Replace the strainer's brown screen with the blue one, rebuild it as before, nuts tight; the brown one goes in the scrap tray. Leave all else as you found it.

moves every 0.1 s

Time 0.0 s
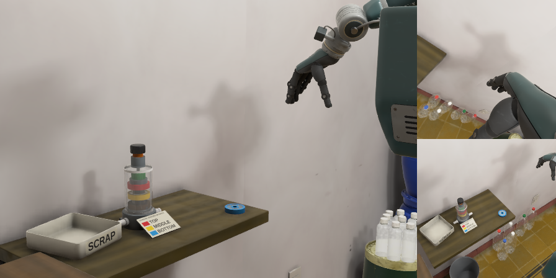C511 R563543597500600499429500570096t515488623i521606624m504606625r487607622l472604602e656467557

R500499498
B503504500
B510515500
B519528500
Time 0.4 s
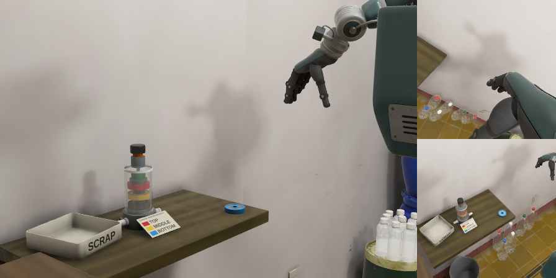C511 R561543597499600499429500570096t515488623i521606624m504606625r487607622l472604602e653466557

B525537500
B524535501
B517525501
hold
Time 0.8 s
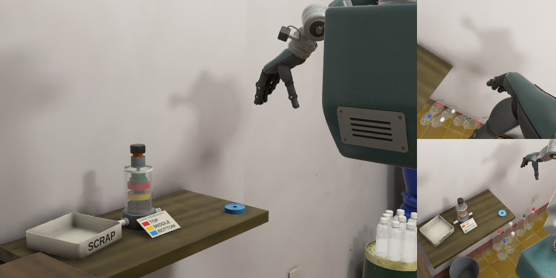C511 R542543593501600499429501570096t515488623i521606624m504606625r487607622l472604602e637466554

hold
hold
hold
hold
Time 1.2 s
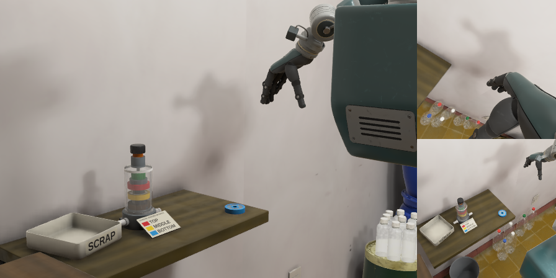C511 R546543594499600499429500570096t515488623i521606624m504606625r487607622l472604602e638467553

hold
hold
hold
hold
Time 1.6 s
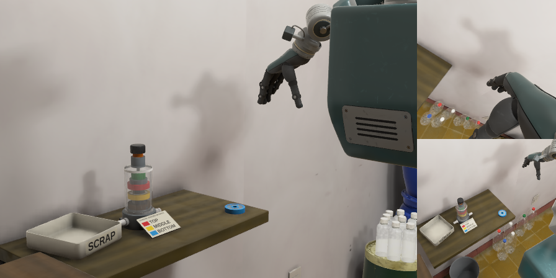C511 R545543593500600499429500570096t515488623i521606624m504606625r487607622l472604602e637467554

hold
hold
hold
R502500499499502501500
R506500500498504502500
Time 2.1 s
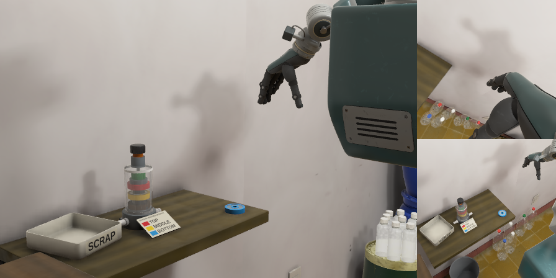C511 R545543593500600499429501570096t515488623i521606624m504606625r487607622l472604602e637467554

R509501500496507504500
R511502500494509506500
R513505499492511507500
R514506498490513509500
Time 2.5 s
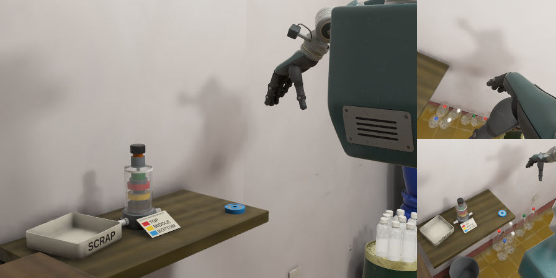C511 R549544594491599491438502579096t515488623i521606624m504606625r487607622l472604602e644472553

R514509497488515510500
R512511495486517511500
R509513492484517512500
R504515488482517514500e522537497
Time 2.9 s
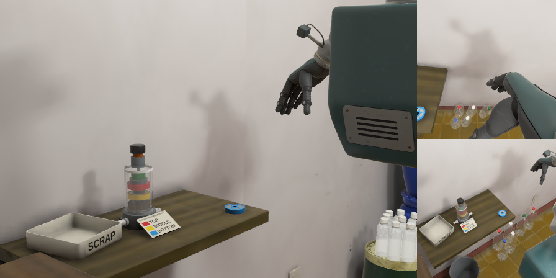C511 R553549592472593476457510590096t515488623i521606624m504606625r487607622l472604602e653482552

R497518483479517515500e519544499
R490519478477516515500e514549501
R482518474475514515500e507551503
R475516471476511513500
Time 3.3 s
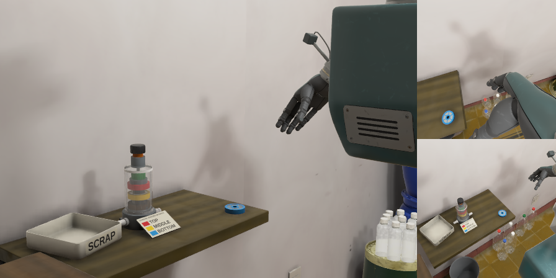C511 R549555583446573458474533591096t515488623i521606624m504606625r487607622l472604602e659502552

R470514470478508511500e494551507
R468510471483503508500e489543508
R465506471487499506500e482535511
R465505470490496504500e477531512
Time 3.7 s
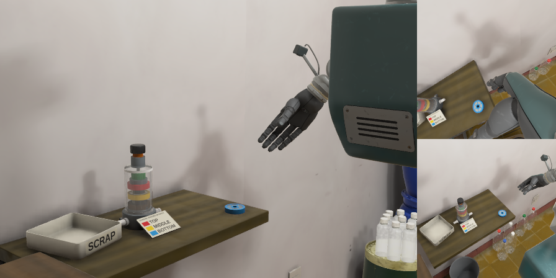C511 R536559571436553444473553581096t515488623i521606624m504606625r487607622l472604602e654521555

R464502470494493502500e473526514
R465500472499491501500e469519515
R468499476504489499500e469513515
R472498480509487497500e469507515
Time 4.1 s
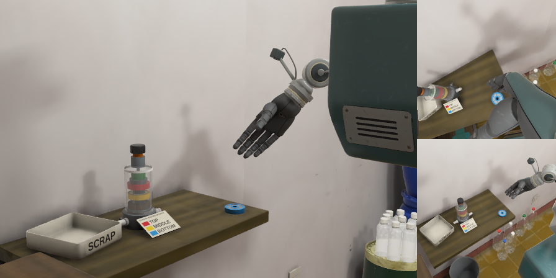C511 R522559560443550435463555575096t515488623i521606624m504606625r487607622l472604602e641530562

R475497484512486496500e469501515
R476496486514486496500e468495515
R477495487515486495500e468490515
R479494489516487494500e468486514
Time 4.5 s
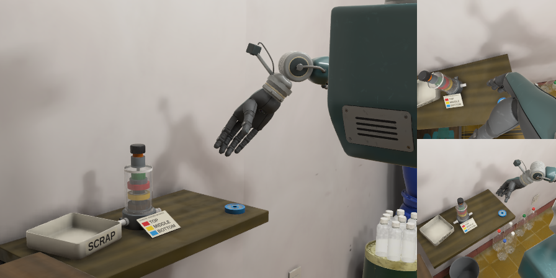C511 R512559554459565436451543576096t515488623i521606624m504606625r487607622l472604602e627529568

R481493491517488494500e469483512
R483492493517488494500e471482510
R485492496518489494500e474478509
R488491499518490494500e475475507
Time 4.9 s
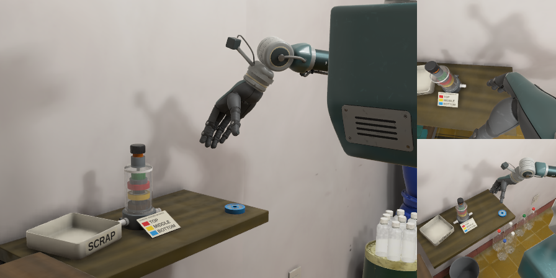C511 R506557552476582449441529575096t515488623i521606624m504606625r487607622l472604602e614521572

R490490503519491494500e477475505
R493489507519492494500e480477503
R495489510518493494500e484478502
R497488512517494494500
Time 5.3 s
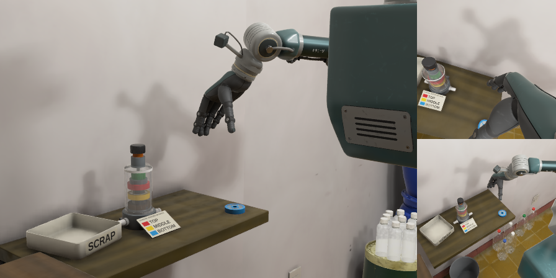C511 R503553556488595470434515574096t515488623i521606624m504606625r487607622l472604602e606511574

R498488513516495494500e489479500
R499488512515496495500e491477499
R500489511513497496500e495481499
R501490509510498496500e496486499
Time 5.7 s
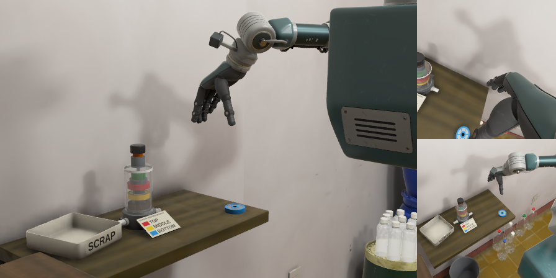C511 R503549563496599490430504572096t515488623i521606624m504606625r487607622l472604602e602503574

R501492507508498497500
R500495504506499498500
R500497502504499499500
hold
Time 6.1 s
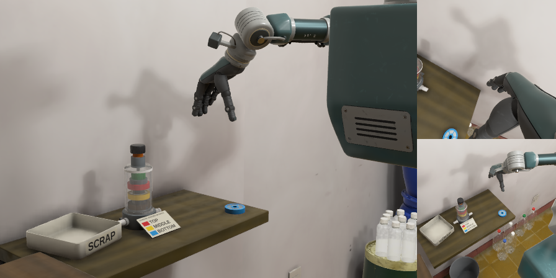C511 R503547566500600499429500570096t515488623i521606624m504606625r487607622l472604602e601500574

hold
R500499498
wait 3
R500499497
R500499496
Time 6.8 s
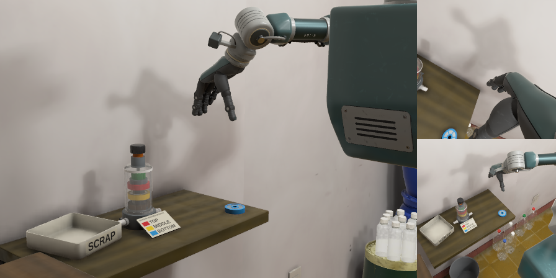C511 R503546565500600499429500570096t515488623i521606624m504606625r487607622l472604602e601500574

hold
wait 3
Ri501500500r500492501l500499501
Ri502500500m501500500r500462496l502480507
Rm502500500r502437471l505448498
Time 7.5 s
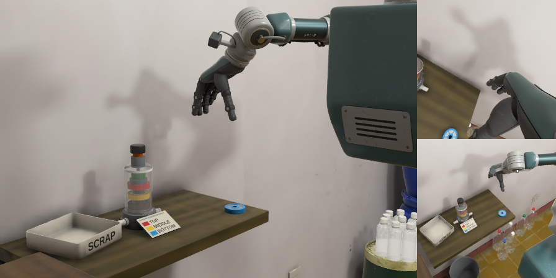C511 R503546565500600499429500570096t515488623i522605624m504606625r487594623l472600605e601500574

Ri502500500m502500500r502446450l507437471
Rr502472451l505457452
Rr501495472l502486460
Rl500500482
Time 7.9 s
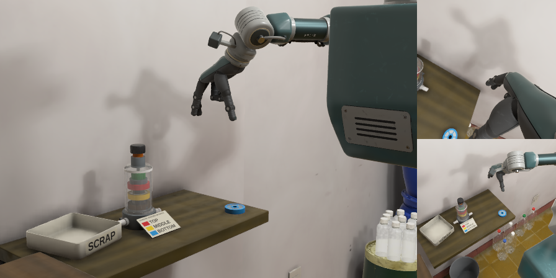C511 R503546565500600499429500570096t515488623i524605624m506606625r490540570l478538565e601500574

Rr500501497
R498497497t500505501i500492501m500494500r500500498l501500498
R495491495500501500500t500511501i500486501m500489500
R489490491500505500500t500511501i500486501m500488500
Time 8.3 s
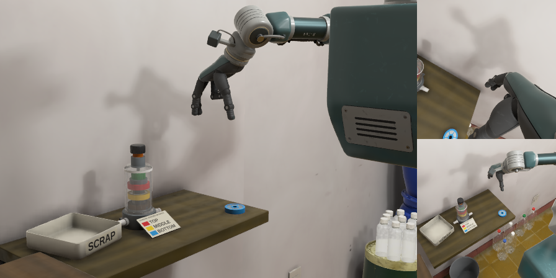C511 R502545565500600499429500570091t515493624i524597626m506601625r490540566l479539560e600499574

R483493487501511500500t500513500i500489500m500488500
R477499483501515500500t500512500i500489500m500488500
R473502480501517500500t500513500i500489500m500488500
R471504479501518500500t500513500i500489500m500488500e450495488
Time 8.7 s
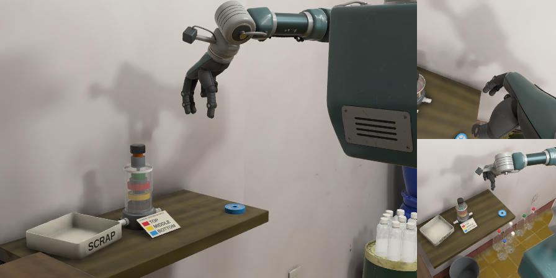C511 R493544559500600500444500583061t515508624i524582626m506586625r490540566l479539560e585497572

R470504478501518500500t500510500i500495500m500490500e450495485
R470503478501518500500t500503500i500496500m500495500e451496482
R471504478501518500500t500502500m500497500
R471504478502518500500t500501500i500497500
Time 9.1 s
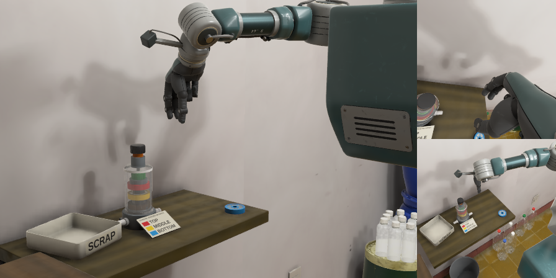C511 R481546550500600501467499594045t515516624i524576626m506577625r490540566l479539560e564495564

R471504478502518501500t500509499i499495499m500495499r500500498l500501498
R470504478501518501500t500501500i500499500m500499500r501500500l500501500
R471504478501518500500i500502500r500500501e458498466
R473505480501517500500r500500501l500500501e461496464
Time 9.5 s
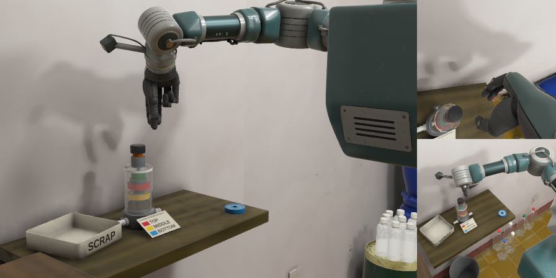C511 R469548541500600502492498600040t515520624i524574625m506574625r490540566l479540559e546496552

R477506483501516501500e469504469
R485509488501513501500e475512476
R492510493501510500500e484513484
R497508497501506500500
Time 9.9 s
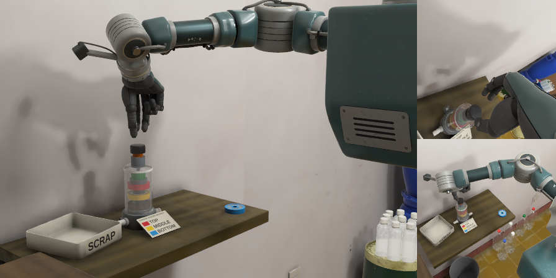C511 R462552536501600503512497599042t515518624i524576626m506575625r490540566l478540560e536498541

R499504498
hold
hold
hold
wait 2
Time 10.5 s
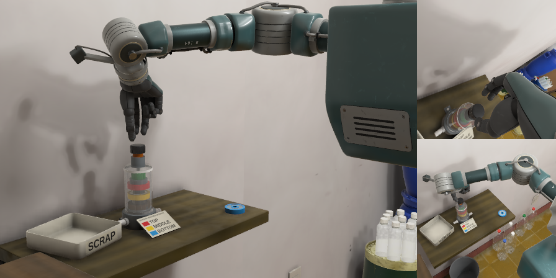C511 R461553536501600504514496599042t515518624i524576626m506575625r490540566l478540560e535499541

R501500500
hold
hold
hold
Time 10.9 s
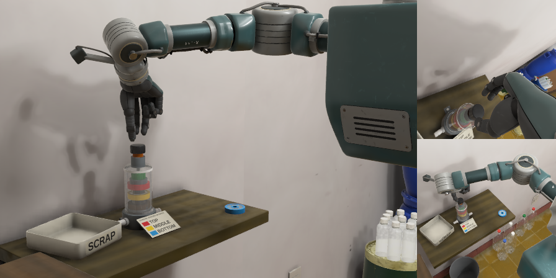C511 R461553536501600504514496599042t515518624i524576626m506575625r490540566l478540560e535499541

R503508498
R504517497
R504519497
R502514498t500503500i500497500m500497500
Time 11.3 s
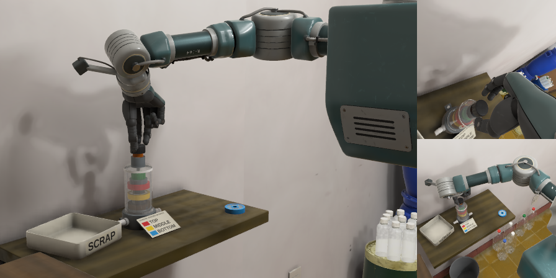C511 R463559536501600504514496599042t515518624i524576626m506575625r490540566l478540560e535502541

R501508498t500509500i500491500m500492500
R500503499t500513500i500488500m500488500
R500500499t500503500i500497500m500498500
Rt501510497i499496498m500496498r500500499l501500499
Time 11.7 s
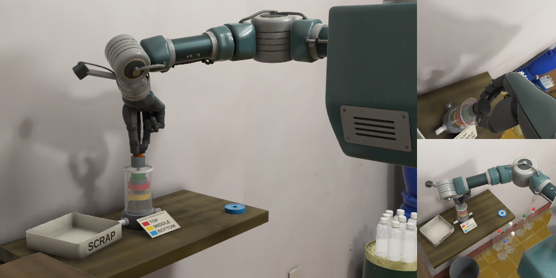C511 R462560536501600504514496599028t515525625i524568626m506567626r490540566l478540560e535503541

Rt503526491i498489496m500490495r500500497l500500497
Rt505540482i498481493m499482492l501500497
Rt505540481i498480493m499482492r500500497
Rt506540481i497479493m499481492r500500497l501501498
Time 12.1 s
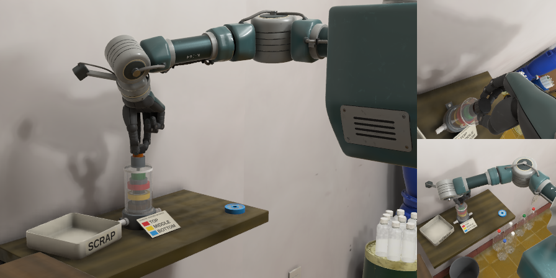C511 R463561535501600503514497599022t514529623i524567625m505564624r490540563l479540557e535503541

Rl500500498
Ri497478492r500500497l500500498
Rr500500497l500500498
R501499500500495501500
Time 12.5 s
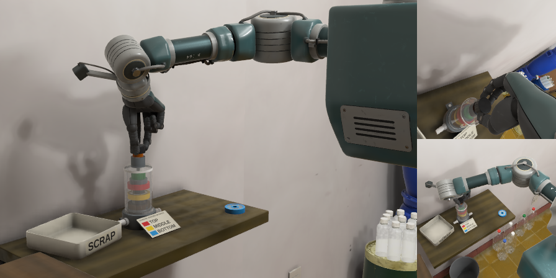C511 R462561535501600503513497599022t514528624i524566625m504564624r490540559l479540554e535503541

R501499500500484500500r500501497l500501498
R501499500500472500500
R500499500500462500500
R500499500500456500500t505540481r500501499l500501498
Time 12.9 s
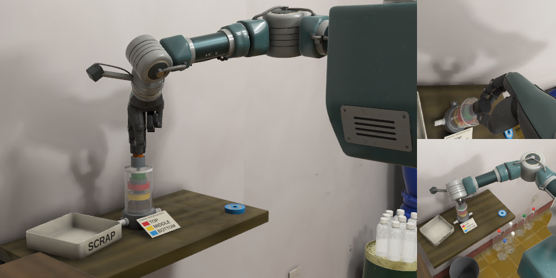C511 R463561536499600503471497596022t515528624i524566625m504564624r490541557l478541552e541500549

R501499500500453500500
R501500499500453500500
R500500499500453500500r499502499
R500500499500453499500
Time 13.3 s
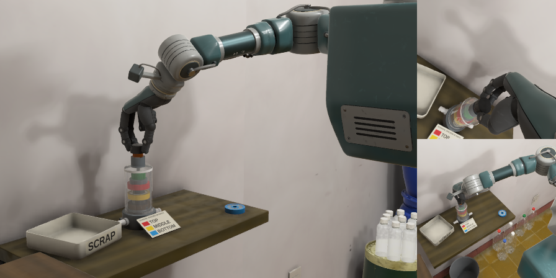C511 R463560536497600502418496557022t515529624i524566625m504564624r490542556l478542551e555499560

R501500498500453499500
R501500498499455500500
R501500498499460500500e517514510
R501500498499470501500
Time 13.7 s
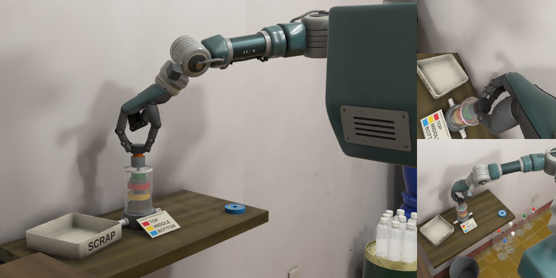C511 R462560536497600500400497502022t514529624i524567625m504564624r490543556l478542551e565502566

R501500498500484501500t505538482
R501500498500495500500
hold
hold
R500500497t503522492i498488496m501490496
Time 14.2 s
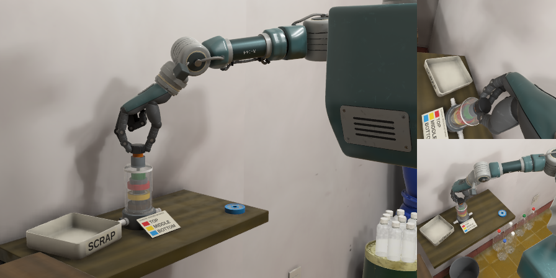C511 R462560536496600500400496493022t514529624i524567625m504564624r490543556l478542551e567504566

R500500497500502499500t500502500i500499500m500499500
R500499497500503499500t500499500i500501500m500501500
R500499497500504500500t500499500i500501500m500501500
R500499498500506500500t500499500i500502500m500501500
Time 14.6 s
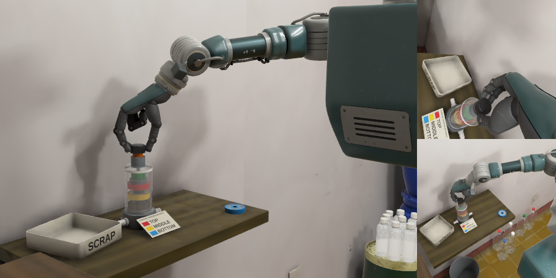C511 R462560536496600500400496497027t513526624i524568625m504567625r490543556l478542551e566503566

R500499498500511500500t501498500i500502500m500502500
R499500497500525500500t501491500i500509500m500508500r500499502l500499501e491505496
R499500497500540500500t502485500i499513500m501514500r500498506l501498505
R499500498500549500500t501483500i499517500m502517500r500499504l500498504
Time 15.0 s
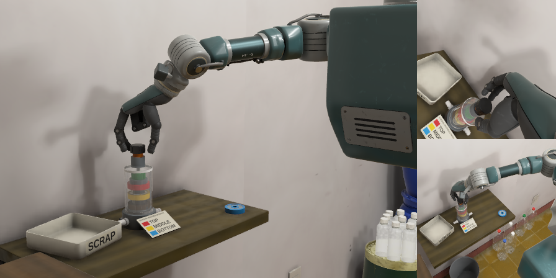C511 R462560536497600501407497538048t515515624i524579625m504577625r490541559l478540553e563504564

R499498498501552500500t501486500i499514500m502515500r500497504l501499506
R499499498501552500500i500508500r500498504
R500499499501552500500t500496500i500502500l501500504
R500499499500553500500e461499467
